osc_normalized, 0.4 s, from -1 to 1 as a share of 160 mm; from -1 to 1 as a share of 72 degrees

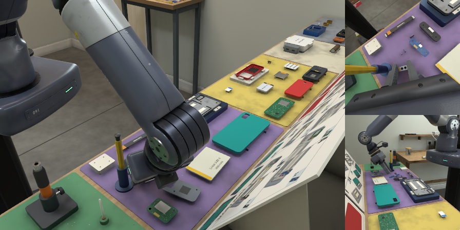R 497 -73 16, -43 36 -83, 64 77 0, 26. Base. Camera 713 -456 449, -33 77 -55, 92 38 -1

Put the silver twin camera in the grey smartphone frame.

[-0.004, 0.002, 0.000, -0.004, -0.001, 0.001, 0.64, 0.000, 0.000, 0.000]
